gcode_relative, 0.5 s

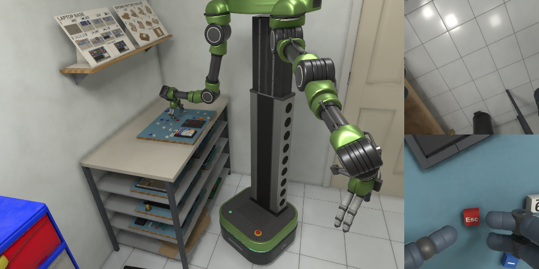R 189 -618 45, 0 0 -100, 98 18 0, 25, tips 0 -22 129, 12 21 131, -12 21 131. L 467 759 295, 0 0 -100, -100 0 0, 126, tips 0 75 145, 12 -74 147, -12 -74 147. Base. Camera 1117 954 906, -51 -70 -49, -77 63 -10

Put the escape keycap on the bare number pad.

T1 G91 G1 X0.2 Y1.6 Z-10.6 A0.0 B0.0 C0.0 S25.6
T2 G91 G1 X-0.2 Y0.4 Z-0.1
